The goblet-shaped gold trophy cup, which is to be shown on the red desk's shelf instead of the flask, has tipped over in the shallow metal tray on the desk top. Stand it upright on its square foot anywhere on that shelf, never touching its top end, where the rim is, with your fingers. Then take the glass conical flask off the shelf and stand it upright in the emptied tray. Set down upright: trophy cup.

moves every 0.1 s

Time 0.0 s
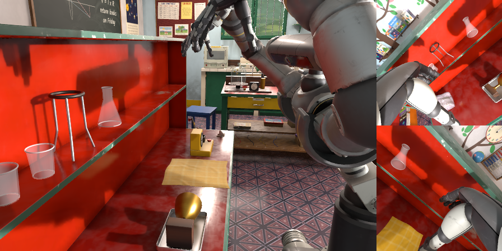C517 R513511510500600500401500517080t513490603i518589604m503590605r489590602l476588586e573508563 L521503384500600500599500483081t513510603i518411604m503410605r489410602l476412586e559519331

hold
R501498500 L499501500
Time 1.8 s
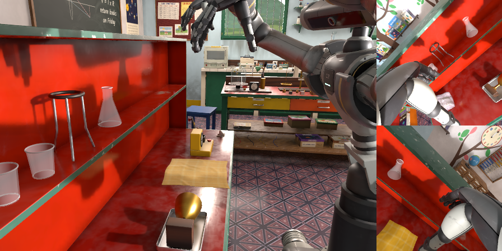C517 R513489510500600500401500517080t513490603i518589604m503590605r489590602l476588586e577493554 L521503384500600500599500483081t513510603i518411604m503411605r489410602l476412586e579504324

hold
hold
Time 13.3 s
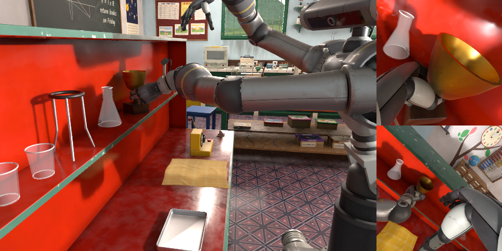C517 R513489510500600500401500517080t513490603i518589604m503590605r489590602l476588586e577493554 L455548508435538566564481574000t512464602i519455604m506454604r492464547l482465543e534533427

Lt501518501i500483500m500486500r500502505l500502506
Lt501517502i500485501m500487501r500501504l500501505
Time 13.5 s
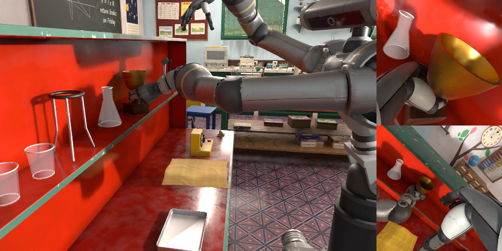C517 R513489510500600500401500517080t513490603i518589604m503590605r489590602l476588586e577493554 L455548508435538566564481574018t512475603i520444604m506444604r492465549l482467545e534533428

Lt500514501i500488501m500489501r500502504l500501505
L501501497t500512501i500490501m500489501r500502503l500500505
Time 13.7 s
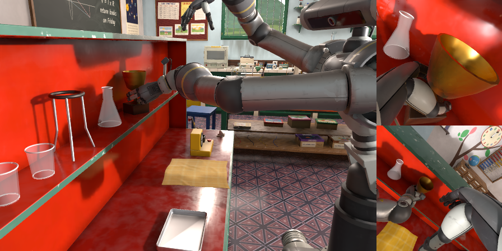C517 R513489510500600500401500517080t513490603i518589604m503590605r489590602l476588586e577493554 L455548509435538566564481574035t513484604i519436605m506437605r492466551l482468548e534533428

L506498492r500501503l500500505
L515494488l499499505
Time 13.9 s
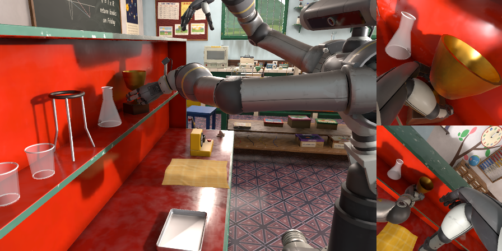C517 R512489510500600500401500517080t513490603i518589604m503590605r489590602l476588586e577493554 L456548507435538566564481574047t512490605i520430606m506430605r492467554l482468551e533534425

L526488486500502501500l500499501
L535485484499504501500r500499501l500500499e494509468
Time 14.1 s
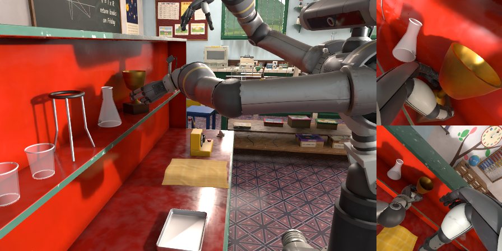C517 R512489510500600500401500517080t513490603i518589604m503590605r489590602l476588586e577493554 L462545504436538567565482574050t513492605i519429606m506429605r492467555l482467553e531534419

L538482480498506502500l500499498e494508464
L530484471498508502500l500500498e495503457
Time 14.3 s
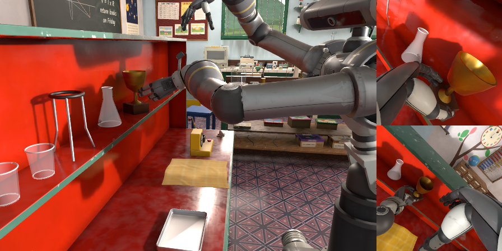C517 R513489510500600500401500517080t513490603i518589604m503590605r489590602l476588586e577493554 L470542500438538569569483571050t513492605i519429606m506429605r492466555l482467551e530536411

L512486459498509502500e498509449
L498488451497510502500
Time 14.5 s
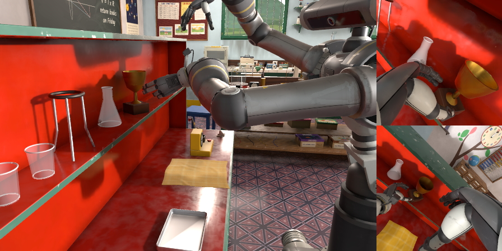C517 R513488510500600500401500517080t513490603i518589604m503590605r489590602l476588586e577493554 L474538491442538572573486566050t513492605i519429606m506429605r492466555l482467551e529538400

L492491449497510502500
L490491449498509503500
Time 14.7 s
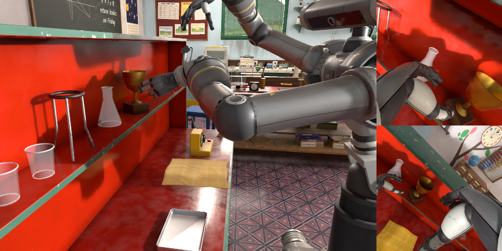C517 R512489510500600500401500517080t513490603i518589604m503590605r489590602l476588586e577493554 L472536480447539576579488561050t513492605i519429606m506429605r492466555l482467550e530539388

L491491449498509503500e512494444
L491490449497509502500e515490445
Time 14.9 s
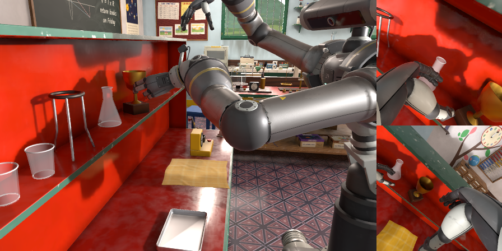C517 R513489510500600500401500517080t513490603i518589604m503590605r489590602l476588586e577493554 L471534469452539578583491556050t513492605i519429606m506429605r492466555l482467550e533538375

L490490449497509502500e518490449
L489492450497509502500e521491453
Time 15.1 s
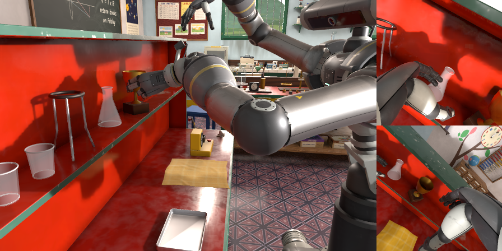C517 R513489509500600500401500517080t513490603i518589604m503590605r489590602l476588586e577493554 L469532458456540581586494550050t513492605i519429606m506429605r492466555l482467550e537536364

L487491450498510502500e522490457
L480492459498509502500e516490471
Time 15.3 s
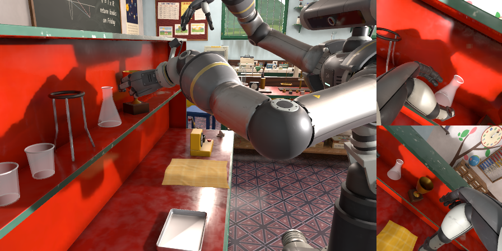C517 R513489510500600500401500517080t513490603i518589604m503590605r489590602l476588586e577493554 L466530447462541583590496543050t513492605i519429606m506429605r492466555l482467550e542534354

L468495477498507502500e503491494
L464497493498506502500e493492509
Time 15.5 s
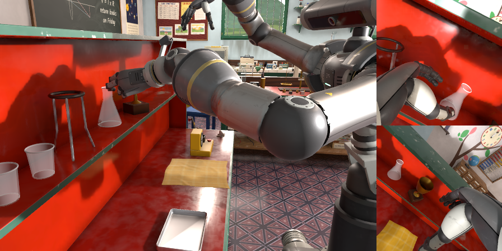C517 R513488509500600500401500517080t513490603i518589604m503590605r489590602l476588586e577493554 L460529441466541584592498538050t513492605i519429606m506429605r492466555l482467550e543531352

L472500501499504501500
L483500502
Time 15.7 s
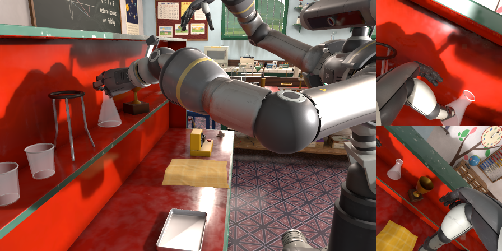C517 R512489510500600500401500517080t513490603i518589604m503590605r489590602l476588586e577493554 L453529441469542585594499535050t513492605i519429606m506429605r492466555l482467550e541530355

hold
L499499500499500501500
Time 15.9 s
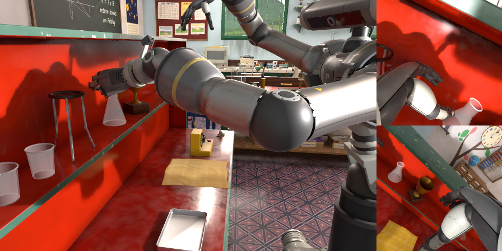C517 R512489509500600500401500517080t513490603i518589604m503590605r489590602l476588586e577493554 L451529441469542585594499535050t513492605i519429606m506429605r492466555l482467550e540530356

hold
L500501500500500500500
